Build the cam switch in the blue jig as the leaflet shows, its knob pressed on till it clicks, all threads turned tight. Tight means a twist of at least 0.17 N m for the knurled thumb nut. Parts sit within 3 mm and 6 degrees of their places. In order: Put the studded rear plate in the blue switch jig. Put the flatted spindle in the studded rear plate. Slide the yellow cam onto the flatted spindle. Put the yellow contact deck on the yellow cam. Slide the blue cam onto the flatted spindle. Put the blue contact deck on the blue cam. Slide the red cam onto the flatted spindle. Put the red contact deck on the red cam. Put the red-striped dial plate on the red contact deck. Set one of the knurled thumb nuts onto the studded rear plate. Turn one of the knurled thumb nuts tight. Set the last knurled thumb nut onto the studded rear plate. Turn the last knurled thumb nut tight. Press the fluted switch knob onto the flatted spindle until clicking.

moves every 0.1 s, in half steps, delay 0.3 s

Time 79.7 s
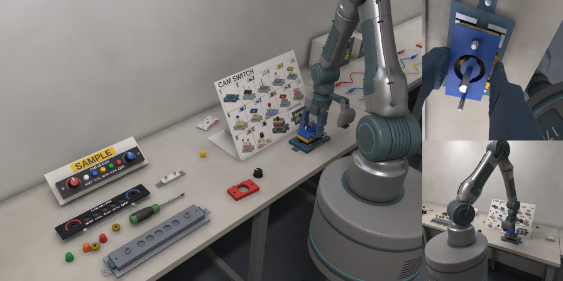C536 R598726573503600496564495423055e604574536

R502498496500500500509
hold
hold
hold
hold
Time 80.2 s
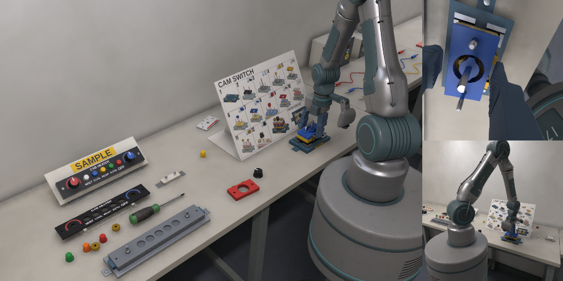C536 R599726573503600496564495423065e604574536

hold
R500486496
R500470496
R500450498
R500436498
R500430498
R500434498
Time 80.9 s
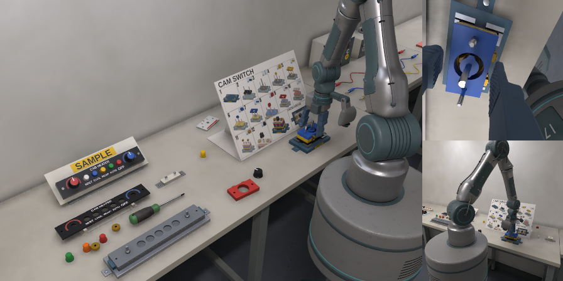C536 R599722572503600496564495423065e605571531

R500450498
R500468498
R500484498
hold
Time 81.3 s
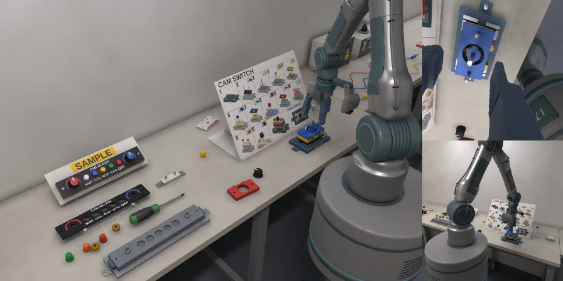C536 R599708572503600496564495423065e607565521

hold
hold
B501494500
B502483500
B504470500
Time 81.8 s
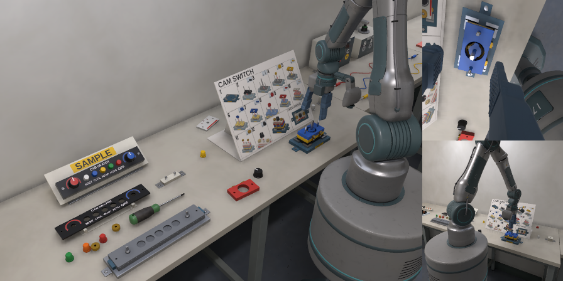C536 R599705573503600496564495423065e607564519

B506459500
B507450500
B508443500
B509438500
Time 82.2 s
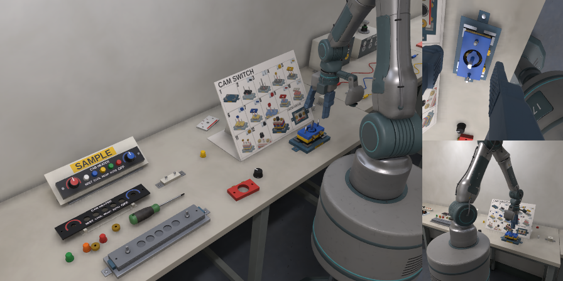C536 R604705576504600496564495423065e612564523

B509436500
B509436500
B508439500
B508444500
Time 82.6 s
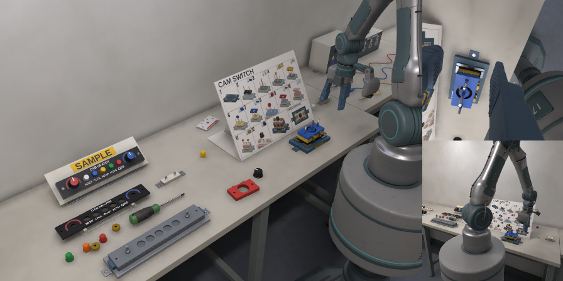C536 R623705591503600496564495423065e631564538

B507452500
B506461500
B504472500
B502484500
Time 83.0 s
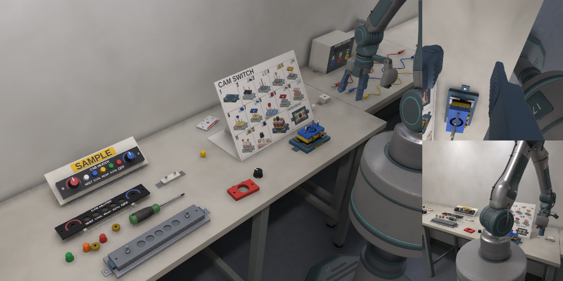C536 R644705608503600496564495423065e652564555

hold
hold
R498498498
hold
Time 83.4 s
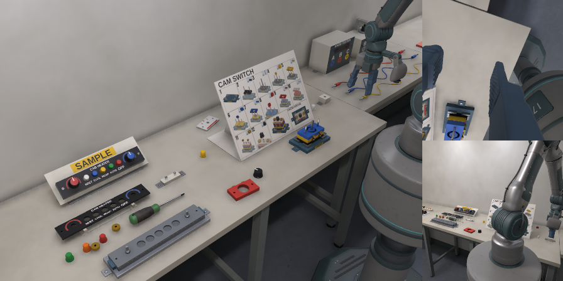C536 R654705616503600496564495423065e662564563

hold
hold
hold
R494486504500500500475
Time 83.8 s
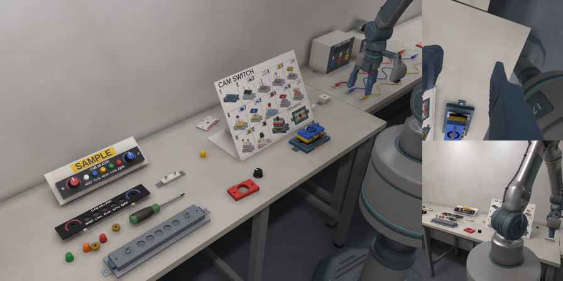C536 R653705616503600496564495423065e662564563

R484478516
R465488539
R445506561
R431518579
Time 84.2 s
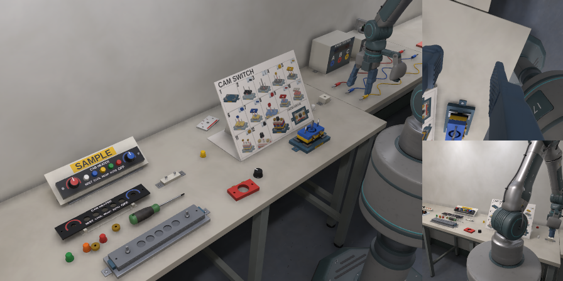C536 R653704617503600496564495423065e662564562

R423522587
R419522589
R419522591
R419522591
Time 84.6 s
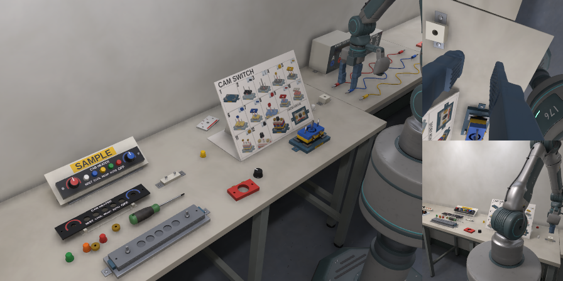C536 R638707634504600495564494423040e654572575

R419522591502504502500
R419522589502520500500
R421522589502536500500
R421522587502548500500
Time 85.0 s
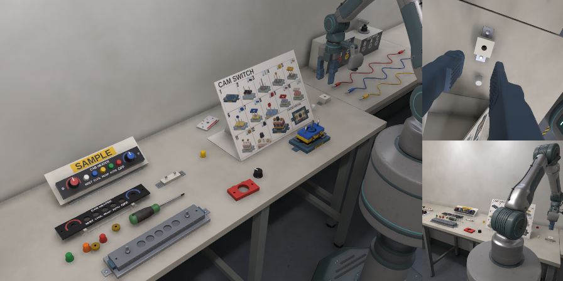C536 R623711651504600495564494423040e646581586

R423522585502554500500
R417522573500554502500
R413522555500552502500
R406520527502544502500
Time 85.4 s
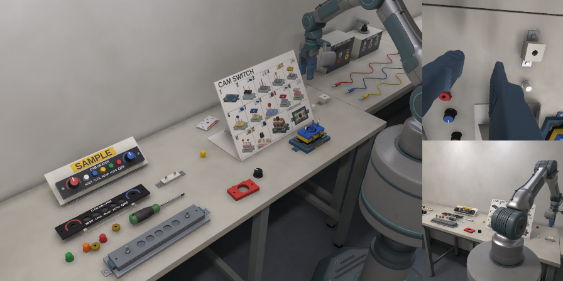C536 R606717670504600493540492409040e637599598

R402518497502534500500
R403514465502520500500
R411510447
R435504447
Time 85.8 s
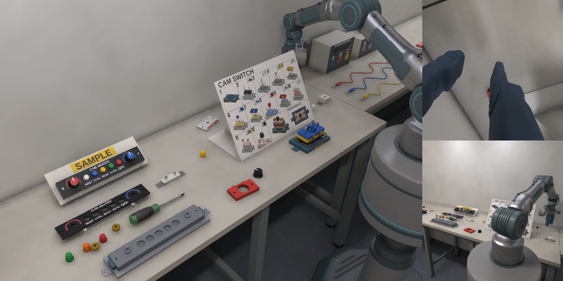C536 R586722680501600492506492401040e627620606

R461500461
R486498478
hold
R502498498
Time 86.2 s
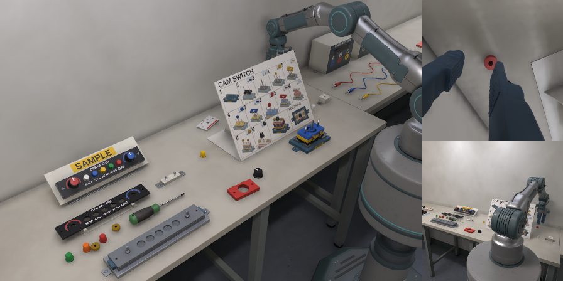C536 R569725670501600492500492400040e617622601

hold
hold
hold
hold
R504496498
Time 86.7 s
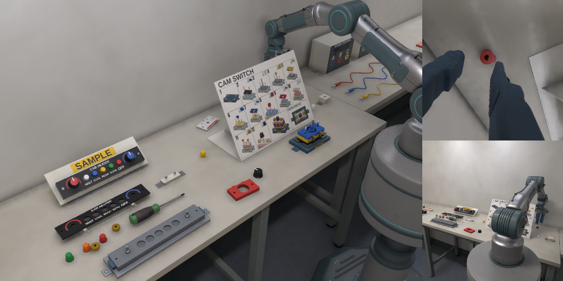C536 R568724669501600492500492400040e617621601

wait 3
R504512492500500502500
R506528486500502502500
R506536486
R504536490500502500500
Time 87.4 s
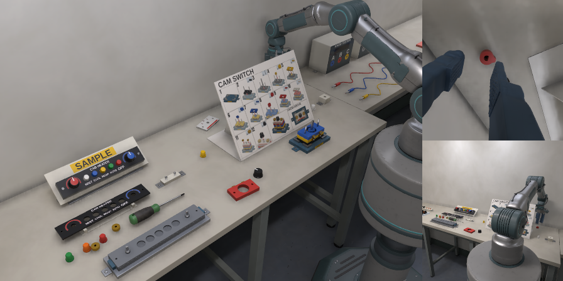C536 R569724669501600492501492400040e617621601

R502534494
R502526498
R502518500
R502512498
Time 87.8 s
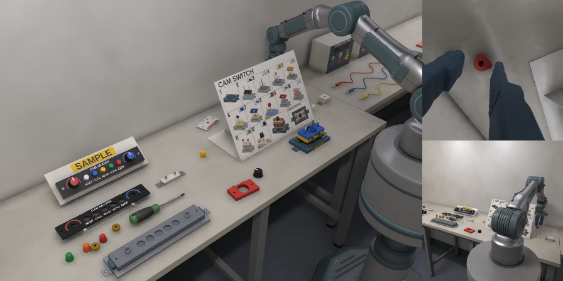C536 R569732667500600492499492400040e616622601

R502504498
hold
R502500498
hold
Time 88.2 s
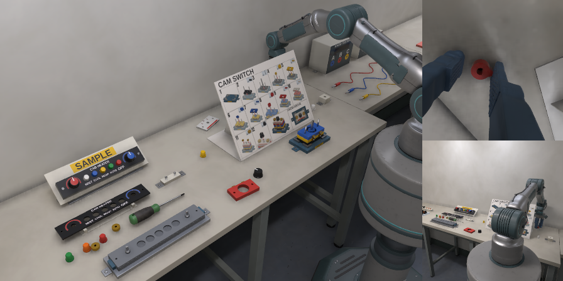C536 R570737667500600492499492400040e616625602

R502500498500500500479
hold
hold
hold
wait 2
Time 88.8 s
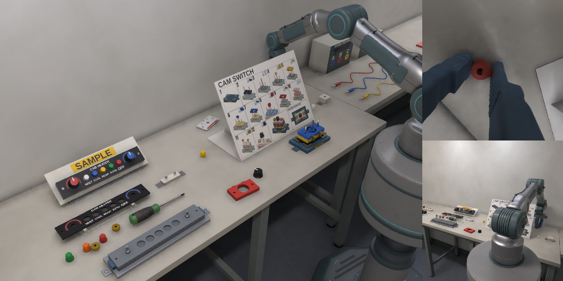C536 R570737667500600492499492400028e616625602

R506480502
R516462510
R542458517
R570470523
R598482533500494500500
